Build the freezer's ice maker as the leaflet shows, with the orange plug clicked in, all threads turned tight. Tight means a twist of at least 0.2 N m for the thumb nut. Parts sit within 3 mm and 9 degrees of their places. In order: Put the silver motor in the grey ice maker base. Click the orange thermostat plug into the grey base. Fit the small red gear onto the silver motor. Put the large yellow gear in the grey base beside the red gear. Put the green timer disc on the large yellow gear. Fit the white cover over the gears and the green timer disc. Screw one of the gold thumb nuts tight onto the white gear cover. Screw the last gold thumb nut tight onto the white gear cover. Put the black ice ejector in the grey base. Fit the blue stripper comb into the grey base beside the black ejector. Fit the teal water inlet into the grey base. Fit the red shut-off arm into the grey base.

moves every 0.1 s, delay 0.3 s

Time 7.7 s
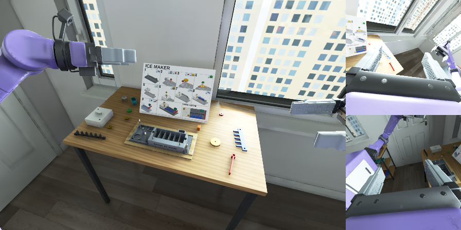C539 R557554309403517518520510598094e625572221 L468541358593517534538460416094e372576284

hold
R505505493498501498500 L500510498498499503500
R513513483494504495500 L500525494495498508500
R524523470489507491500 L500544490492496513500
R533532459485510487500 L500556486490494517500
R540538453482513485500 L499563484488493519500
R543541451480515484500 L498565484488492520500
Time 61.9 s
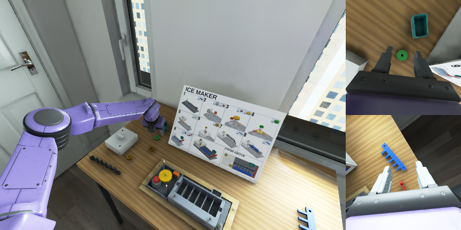C539 R613614275529594517552500415056e622577187 L475652400507594533598500479050e418573323

R550488447501510498500
R550487447501510498500
R548487448501510498500
R542489454501509499500
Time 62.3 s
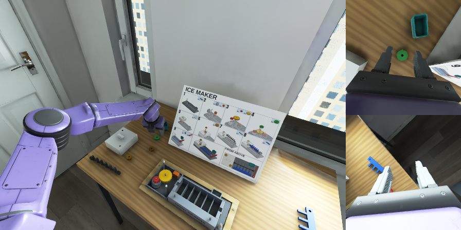C539 R630610259532594514542499409056e613575168 L475652400507594533598500479050e418573323

R534492462501507499500
R522495476500505499500
hold
hold
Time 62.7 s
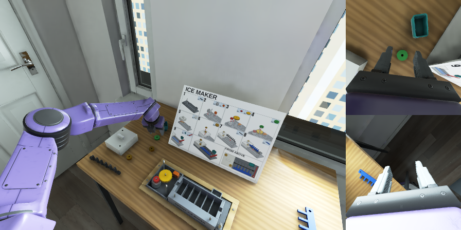C539 R644606244534593513533501406056e604576158 L475652400507594533598500479050e418573323

hold
hold
hold
hold
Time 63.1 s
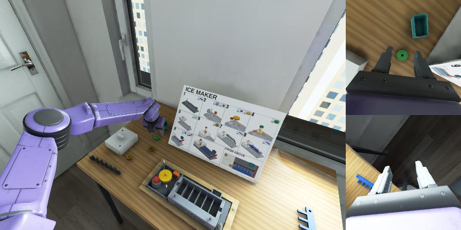C539 R647606240535593511531500405056e602575156 L475652400507594533598500479050e418573323

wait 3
L500507497
L500515496
L500521495
L500522497
L500516499
hold
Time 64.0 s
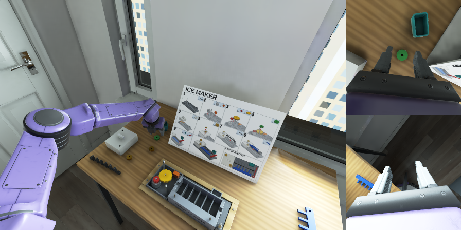C539 R646606240535593511531500405056e602575157 L475654400507594533598500479050e418574323

hold
hold
hold
L500500500500500500460
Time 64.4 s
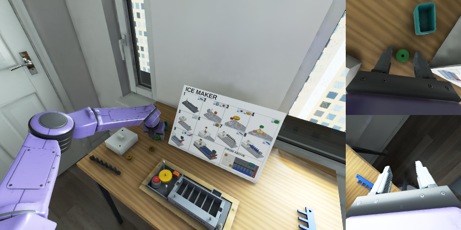C539 R646606240535593511531500405056e602575157 L475659399507594533598500479050e419576324

L500500500500500500460
L500499500500500500460
L500499500500500500490
L500499500500500500490
L500500500500500500490
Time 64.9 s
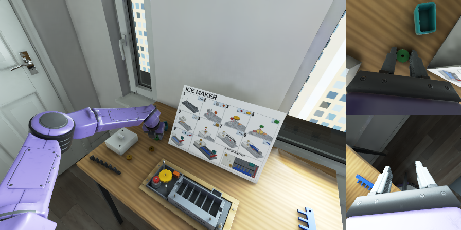C539 R646606240535593511531500405056e602575157 L475659399507594533598500479027e419576324

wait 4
L500485497500501500500
L502471491500502500500
L505462473500505500500
L510464453499508500500
L513470438499510500500
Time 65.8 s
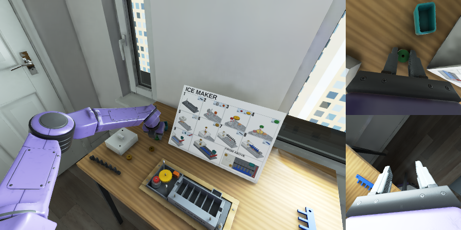C539 R646606240535593511531500405056e602575156 L475658399507594533598500478027e417574323

L515475430498511500500
L515479427498512501500
L516480426499512501500
L516480426499512500500
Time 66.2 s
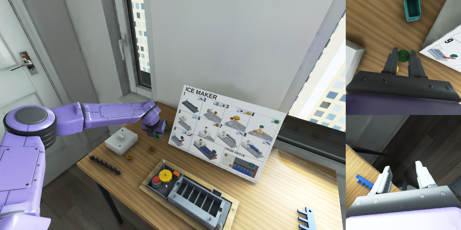C539 R647606240535593511531500405056e602575157 L478646385510594533596500471027e408567319

L516480426500512500500
L516483426500513499500
L515489429500512500500
L512505446500509500500
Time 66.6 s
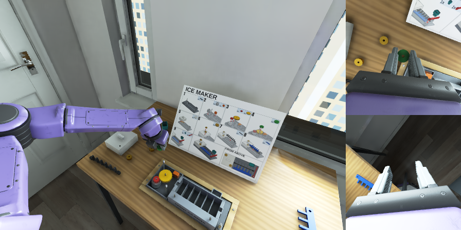C539 R646606240535593511531500405056e602575157 L483640362514594531591500458027e401562314

L508519466500506500500
L504522484
L501516494
L500506499
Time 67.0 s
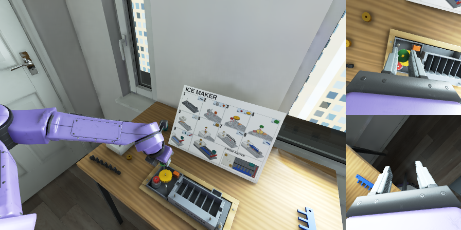C539 R646606240535593511531500405056e602575157 L487637342517594530585501448027e399561312

hold
hold
hold
L501506500
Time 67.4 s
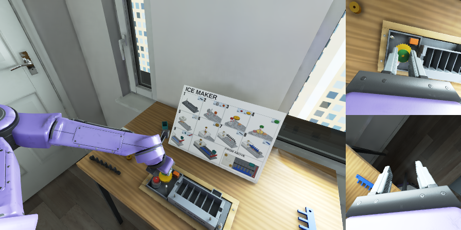C539 R646606240535593511531500405056e602575156 L488642339518594529584500446027e399563313

L501512500499500500500
L501517500
L501518500
hold
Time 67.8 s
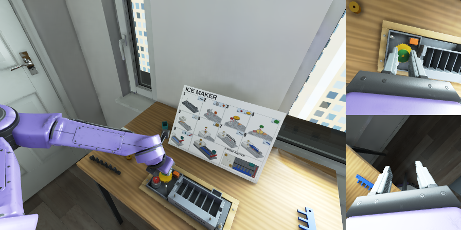C539 R646606240535593511531500405056e602575157 L488643339518594529584500446027e400563313

L500507499
hold
hold
hold
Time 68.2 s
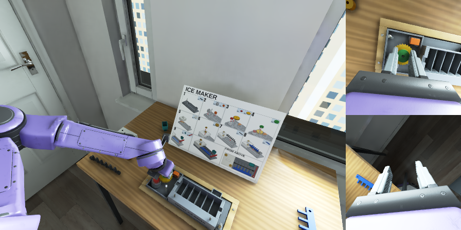C539 R646606240535593511531500405056e602575157 L488648339518594528584500446027e401564314

L500500500500500500510
L500500500500500500506
hold
hold
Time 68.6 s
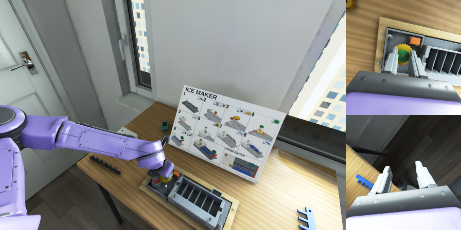C539 R646606240535593511531500405056e602575157 L488648339518594528584500446028e401565314

L500498500500499500500
L498487502500498500500
L495476506499496499500
L482472517498487498500
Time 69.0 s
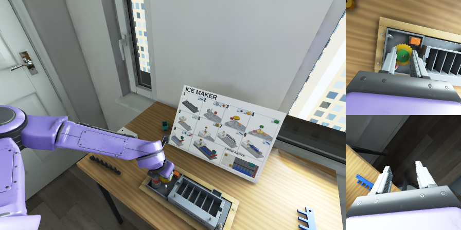C539 R646606240535593511531500405056e602575157 L488648339518594528584500446033e401565314

L468476530496477497500
L456485541494467496500
L450493546494463495500
L448497548494462495500
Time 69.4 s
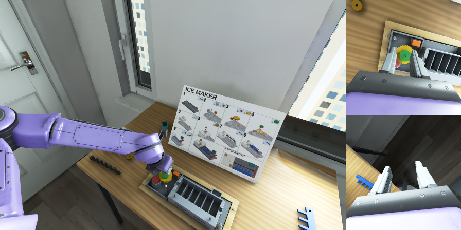C539 R646606240535593511531500405056e602575157 L484641343517594529590498456033e397563311

L448498548495461495500
L448498548495461495500
L448498547495461494500
L449499546493462495500
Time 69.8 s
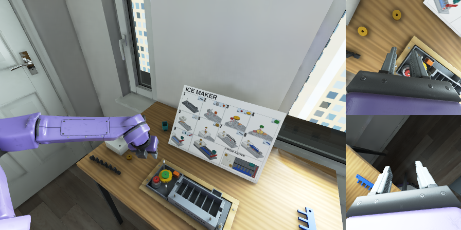C539 R647606240535593511531500405056e602575157 L469639358510596528599490496033e390566306

L449499545491462495500e502505503
L451499543488463496500
L453499541486464497500
L455500539484465498500
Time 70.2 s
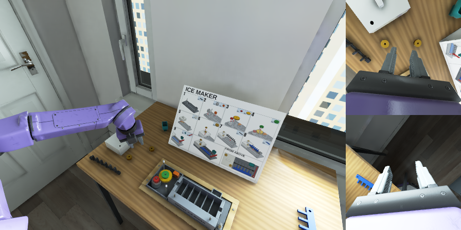C539 R647606240535593511531500405056e602575157 L453638373505597524592486538033e388567305

L458502536484467499500
L466509529487473500500
L476515520491481501500
L487515511495490501500
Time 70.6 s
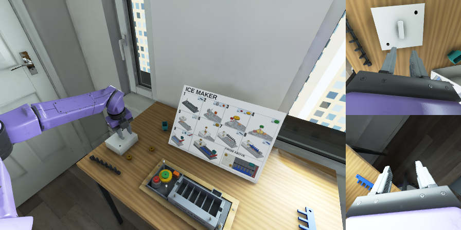C539 R646606240536593511531500405056e602575157 L438638386502600508569493572033e395567311

hold
hold
hold
hold
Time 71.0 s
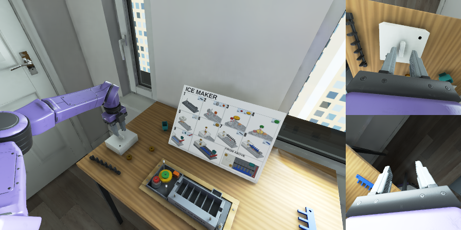C539 R646606240536593511531500405056e602575156 L432643391500600500556500583033e401569315

L501507498
L501514496501499501500
L501520495
L500521497
L500515498
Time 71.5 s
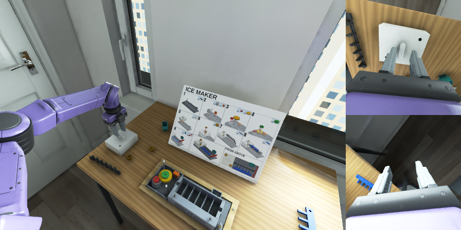C539 R646606240535593511531500405056e602575157 L432644390500600500556500583033e401570315

hold
hold
L500501500
hold
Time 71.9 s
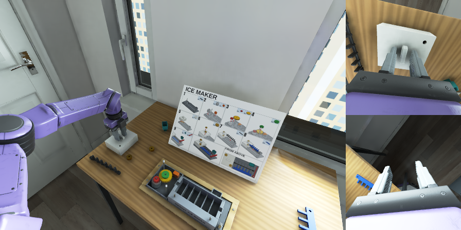C539 R646606240535593511531500405056e602575157 L432650390499600501556500583033e400571315

hold
L500500500500500500467
hold
hold
hold
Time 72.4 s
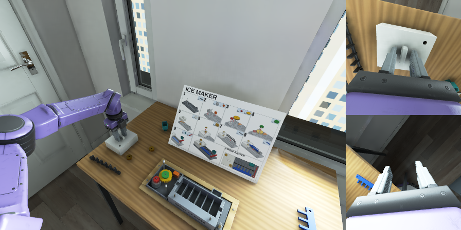C539 R646606240535593511531500405056e602575157 L432650390499600501556500583015e400571315

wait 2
L502485498
L507472494502500499500
L521463483507500499500
L535465471513500498500
L547471460516500498500
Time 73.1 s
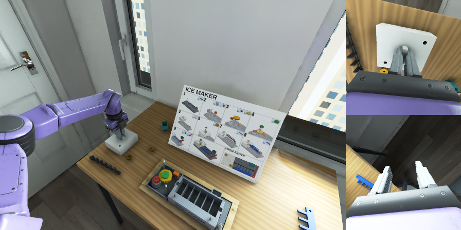C539 R647606240535593511531500405056e602575156 L432648389499600501556500583011e400570314

L553476455515500497500
L556480452512500496500
L556482451508500496500
L556483449503500497500
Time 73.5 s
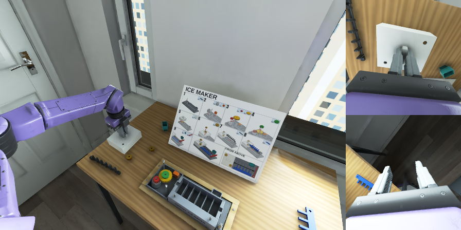C539 R647606240535593511531500405056e602575157 L443638381501599514555488582011e391567307

L555482448499500498500
L555483447494500499500
L555483446490500500500e526486518
L554485445485500502500
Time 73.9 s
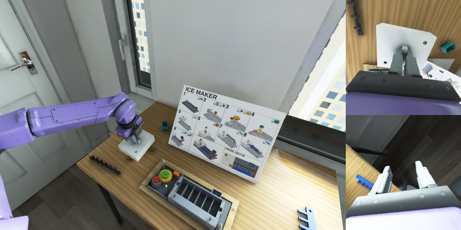C539 R647606240535593511531500405056e602575157 L460632365504597523555478581011e390565306

L552488446483500504500
L543497455484500504500
L532507467488500504500
L518510481492500502500
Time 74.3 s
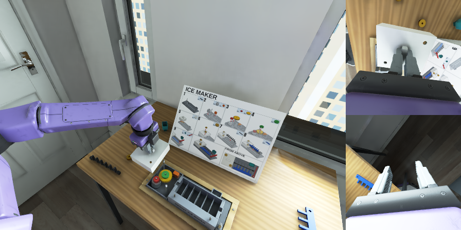C539 R646606240536593511531500405056e602575157 L477627348504599513554487583011e399560312

L508508491
hold
hold
hold
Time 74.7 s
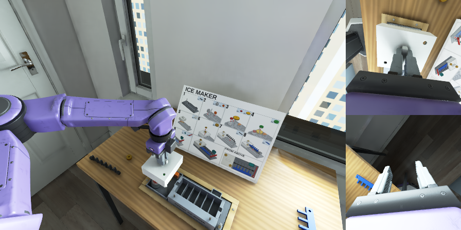C539 R646606240535593511531500405056e602575157 L487628338499600501555500584011e407559316

hold
L500507501
L499514501501501500500
L499521501
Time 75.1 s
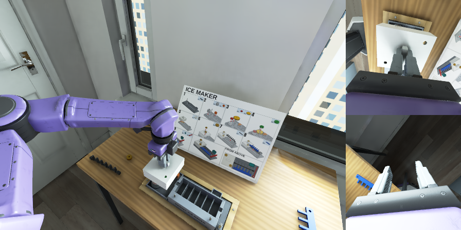C539 R646606240535593511531500405056e602575157 L487628337500600500555500584011e407559316

L499524500
L500523500
L500521500
L501516500
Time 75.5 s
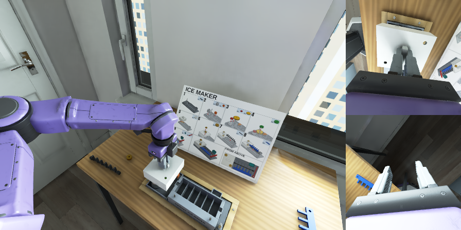C539 R646606240535593511531500405056e602575157 L487633338500600500555500583011e408561317

L501511499
L501507499
L501505499
L500506499
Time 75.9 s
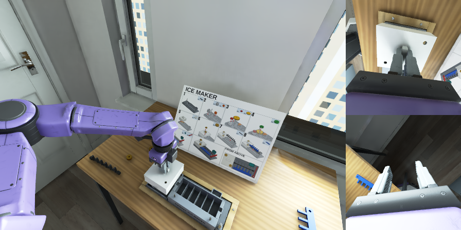C539 R646606240535593511531500405056e602575157 L487639338500600500555500583011e408563318

L500507500
L500506500
hold
hold
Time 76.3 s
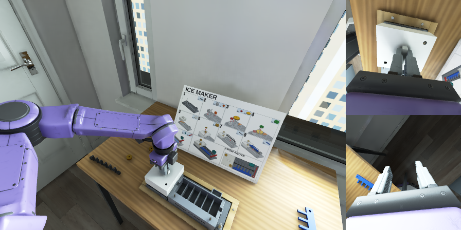C539 R646606240535593511531500405056e602575157 L487641337500600501555500583011e409564318

hold
L500505500
L500510500
L500511500
hold
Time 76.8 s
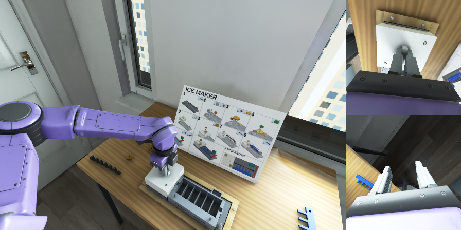C539 R646606240535593511531500405056e602575157 L487643338500600501555500583011e409565319

hold
hold
L499502499500500500510
L499502499500500500506
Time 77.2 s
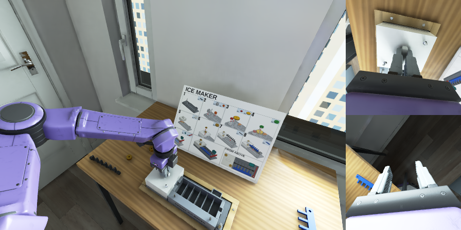C539 R646606240535593511531500405056e602575157 L487645338500600501555500583011e410565319

hold
L500500500
L500493500
L500480500
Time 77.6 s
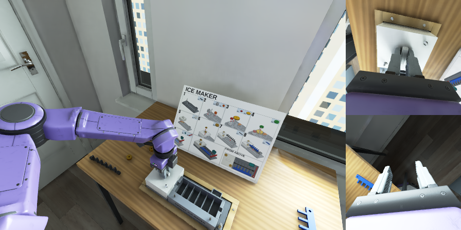C539 R646606240535593511531500405056e602575157 L487645337500600501555500583017e409566319

L493471505501505500500
L481470515504513499500
L466481525507523499529
L455496533509531499500
R499499500 L449509537508535500500
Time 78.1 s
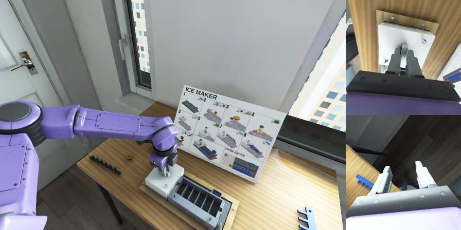C539 R646606240535593511531500405056e602575156 L487640338500600501557499582017e407563317

L446516538506537502500
L446518538503538504500
L445518537500538505500
L445519536497538505500
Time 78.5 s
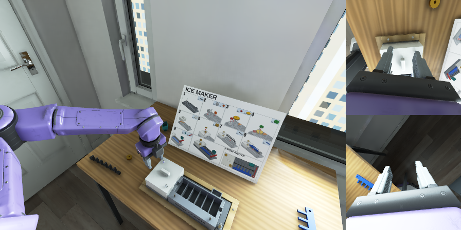C539 R647606240535593511531500405056e602575157 L473638348503600509580492559046e395564310

L445521535493537505500
L453523529492532504500
L466526521494523503500
L481524512496514501500
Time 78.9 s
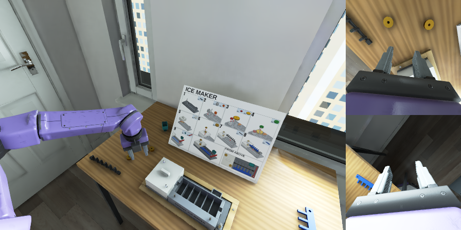C539 R646606240535593511531500405056e602575157 L456644360502600508597496522046e390567307

L491516505
hold
hold
hold
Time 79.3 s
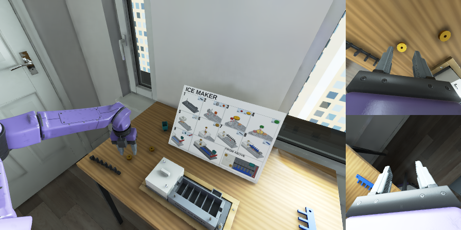C539 R646606240535593511531500405056e602575156 L445652367500600500600500497046e392569308

hold
L501508500
L501516499501500501500
L501522498
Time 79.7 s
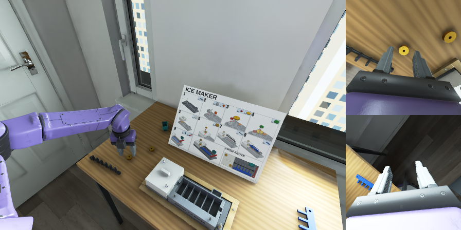C539 R646606240535593511531500405056e602575157 L445653367500600500600500496046e392569308

L501522499
L500516499500500500500
hold
hold
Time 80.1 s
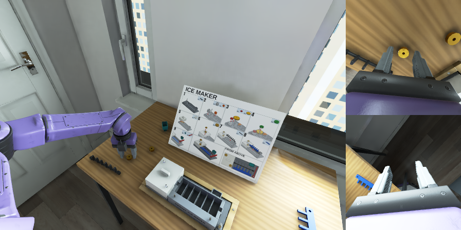C539 R646606240535593511531500405056e602575156 L445658366499600501600501496046e393570310

hold
hold
L500499500500500500460
L500500500500500500460
L500500500500500500474
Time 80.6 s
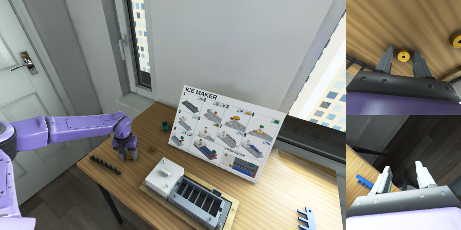C539 R646606240535593511531500405056e602575157 L445661366500600501600500496046e393571310

hold
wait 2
L502485498501498500500
L507471495502495499500
L520463484506485498500
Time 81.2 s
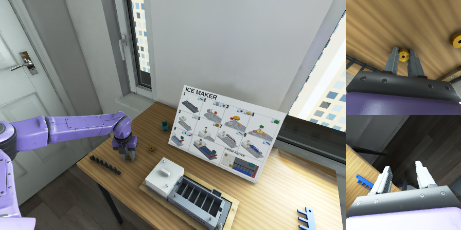C539 R646606240535593511531500405056e602575157 L445661366500600501600500496025e393571310

L533464471509475496500
L544470461510466495500
L550474456509461493500
L553477453505459492500e502498502
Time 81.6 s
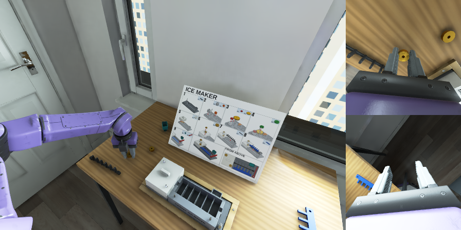C539 R647606240536593511531500405056e602575156 L450651363501600506600499508025e390569307

L554479451501458491500
L553480449497458493500
L552480448493458495500
L551481448489459498500
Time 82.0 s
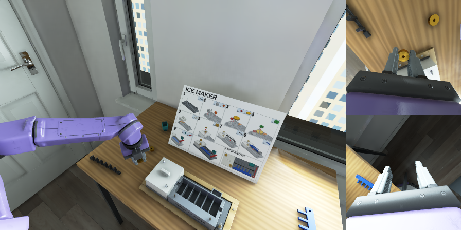C539 R646606240535593511531500405056e602575157 L466643348504599515587489548025e390568306

L549484450487461500500
L540495459488468502500
L528506470491477502500
L516511483494486501500
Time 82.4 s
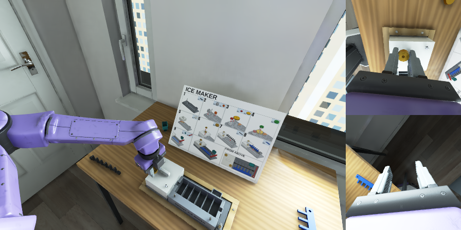C539 R646606240536593511531500405056e602575157 L482637332502600508557492582025e400564313

L507508492
hold
hold
hold
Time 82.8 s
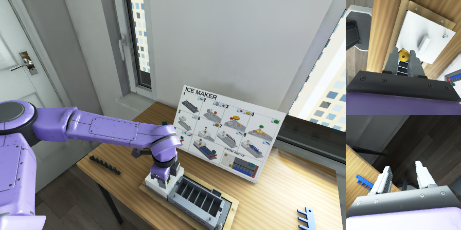C539 R646606240535593511531500405056e602575156 L489639324499600500538500592025e408564318

L500505500
L500511501
L499515500
L499515500
L500511500
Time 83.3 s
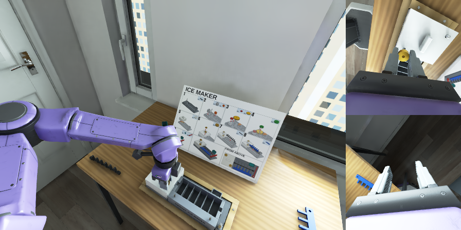C539 R646606240535593511531500405056e602575157 L489640324500600500538500593025e408564318

hold
L500502500
hold
hold
